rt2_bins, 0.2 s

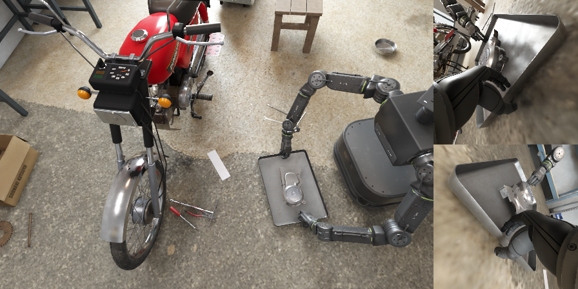R 492 -205 21, 29 -1 -96, 2 100 0, 34, tips 13 16 104, 20 62 105, 5 63 105, -8 34 55, -18 33 50. L 499 209 20, 30 0 -95, 1 100 0, 34, tips 13 -16 104, 20 -62 105, 5 -63 105, -9 -34 56, -18 -33 50. Base. Camera 900 482 1551, -1 -48 -88, -98 16 -7

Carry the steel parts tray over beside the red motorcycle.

0 128 128 128 128 128 128 176 128 128 128 128 128 128 128 128 128 128 128 128 128 128 128 128 128 128 128 128 128 176 128 128 128 128 128 128 128 128 128 128 128 128 128 128 128 128 128 128
